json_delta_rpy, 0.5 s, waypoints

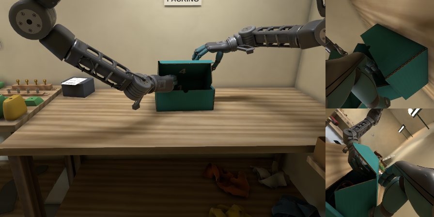R 412 -68 171, 15 49 -86, -16 87 46, 63, tips 15 8 125, 21 86 125, 4 86 125, -13 86 121. L 355 115 117, 99 10 -7, -9 99 12, 55, tips 15 -12 124, 21 -81 126, 4 -82 126, -12 -83 122. Base. Camera -640 119 397, 93 -1 -37, -1 -100 0

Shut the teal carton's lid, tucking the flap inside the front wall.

{"right": {"position": {"x": -0.4, "y": 0.3, "z": -0.6}, "rotation": {"roll": -0.1, "pitch": 0.0, "yaw": 0.1}, "grip": 0.65, "thumb": {"thumb_x": 0.2, "thumb_y": 0.0, "thumb_z": -0.7}, "index": {"index_x": 0.7, "index_y": -1.0, "index_z": 0.1}, "middle": {"middle_x": 0.0, "middle_y": 0.2, "middle_z": 0.0}, "ring": {"ring_x": 0.0, "ring_y": -0.5, "ring_z": 0.7}}, "left": {"position": {"x": -53.0, "y": 17.7, "z": 7.5}, "rotation": {"roll": -0.4, "pitch": -1.0, "yaw": -4.0}, "thumb": {"thumb_x": 0.1, "thumb_y": 0.1, "thumb_z": 0.6}, "index": {"index_x": 0.0, "index_y": -0.2, "index_z": 0.0}, "middle": {"middle_x": -0.1, "middle_y": -0.2, "middle_z": 0.0}, "ring": {"ring_x": -0.7, "ring_y": -0.2, "ring_z": -0.2}}}
